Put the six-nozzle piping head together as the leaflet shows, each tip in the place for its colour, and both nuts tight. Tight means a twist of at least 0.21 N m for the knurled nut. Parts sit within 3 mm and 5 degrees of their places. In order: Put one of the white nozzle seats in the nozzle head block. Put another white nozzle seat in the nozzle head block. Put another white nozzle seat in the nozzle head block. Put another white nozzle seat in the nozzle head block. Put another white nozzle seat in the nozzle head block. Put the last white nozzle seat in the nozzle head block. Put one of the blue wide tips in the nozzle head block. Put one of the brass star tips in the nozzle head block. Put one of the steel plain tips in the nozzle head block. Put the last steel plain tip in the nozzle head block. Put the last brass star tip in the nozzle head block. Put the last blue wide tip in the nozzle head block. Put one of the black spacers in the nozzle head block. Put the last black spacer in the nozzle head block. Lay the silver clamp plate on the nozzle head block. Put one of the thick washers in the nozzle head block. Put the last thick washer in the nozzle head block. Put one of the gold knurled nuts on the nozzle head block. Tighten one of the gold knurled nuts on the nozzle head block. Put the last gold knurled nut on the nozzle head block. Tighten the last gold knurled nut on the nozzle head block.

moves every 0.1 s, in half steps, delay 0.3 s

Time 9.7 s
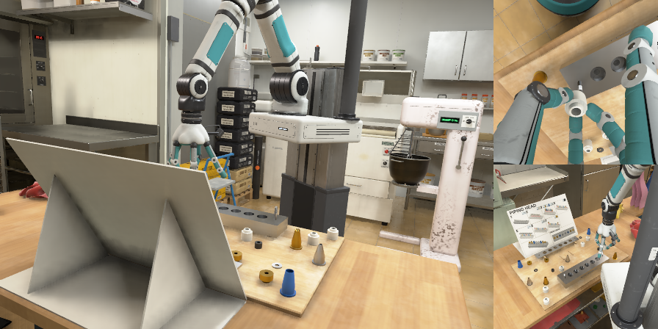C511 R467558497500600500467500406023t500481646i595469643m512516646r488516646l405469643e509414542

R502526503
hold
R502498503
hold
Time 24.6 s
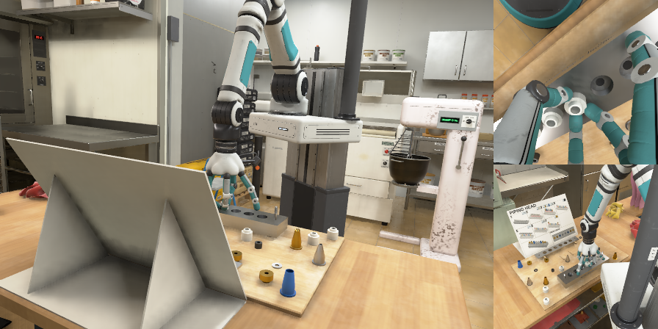C511 R491575484500600501456501410023t500480646i590471645m511515646r489515646l405469643e514422525

R500496503t500503499i499500500m499498499r501498499l499500499
Rt500499500i501500500m500501500r500501500l501500500
Ri501500500
Rt500499500m500501500r500501500l503501502
Rm501501500r499501500l501500501
R502494503t500497500i504499498m502503500r497503500l499500500
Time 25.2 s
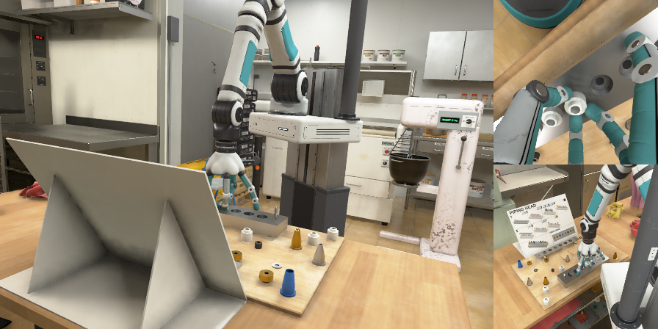C511 R491575483500600501456501410025t500479647i589471645m512516646r488516647l405469643e514422525

R507480500t500494500i510496494m504505500r496505500l491497494
R515466494500504500500t500495500i513495492l487496491
R540466480500510500500i513496492l491497494
R566474465500516500500i511497492l490497491
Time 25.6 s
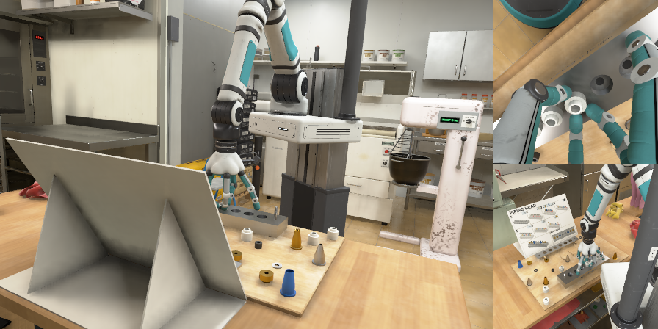C511 R491575483500600501456501410029t500477647i591471644m513518646r487518647l406469644e514422525

R582482456500520500500i509497493l492498493
R585486454499520498500i506498494l493498494
R587490455497520500500
R585492454497520500500l498499498
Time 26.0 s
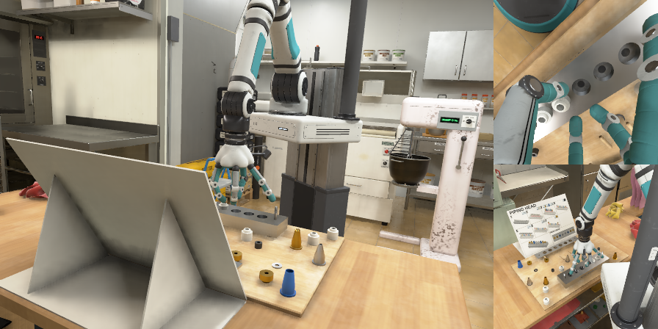C511 R500568479500600502449501414039t500472647i606466635m516522647r484522647l395466636e521418527

R585496454499520498500
R585500454499520498500i502499498
R585504454499522498500i504498496
R584510455499520498500
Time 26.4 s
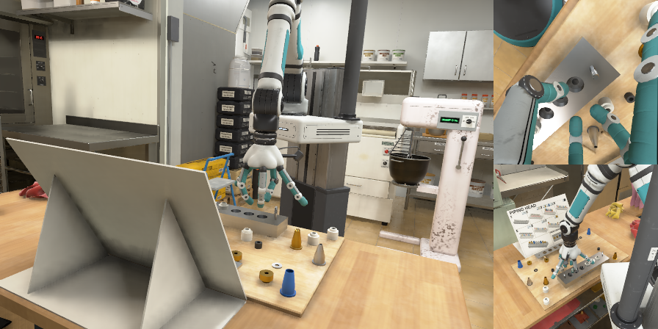C511 R519566468500600501436500423039t500472647i609465633m516522647r484522647l388464630e531419523

R581518457497518500500i503499498
R574526462497518500500i503499498
R551532475499512498500i503499497
R526532485500506500500
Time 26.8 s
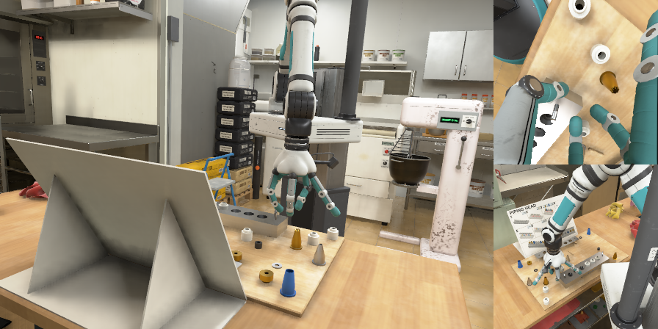C511 R538568457500600501425500434039t500472647i609464633m516522647r484522647l387463629e540422517

R509520496i502500498
hold
R500498503499500498500i503499497
hold
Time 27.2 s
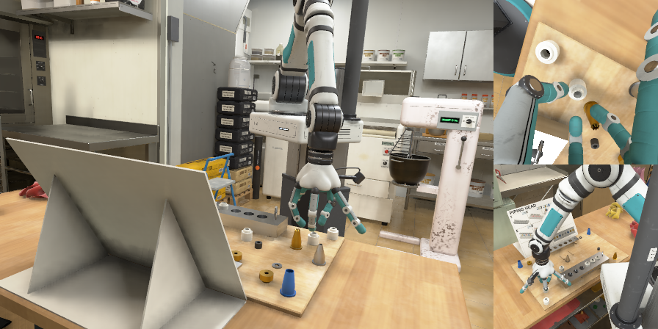C511 R550575451499600500419500442039t500472647i611464631m516522647r484522647l387463629e546429511

hold
R500508503
R500518503
R498522501
